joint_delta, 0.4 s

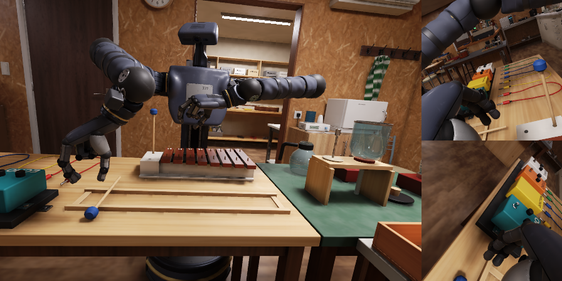R joints 103 19 -125 60 88 -92 126, 654 -269 105, -2 2 -100, 3 -100 -2, 36, tips 15 21 125, 23 72 125, 6 72 126, -10 40 66, -22 39 59. L joints 96 40 -100 112 140 -28 -34, 414 -50 201, -24 -47 -85, -22 88 -42, 37, tips 15 -21 124, 24 -73 126, 6 -73 126, -10 -40 66, -22 -39 59. Torso joints 612. Camera 1097 -71 287, -97 14 -21, 13 99 7

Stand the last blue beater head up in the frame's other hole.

R437498523487447520539501t500500500r500500500l500500500 L502501501501501499501501t500500500m500500500r500500500l500500500 T499
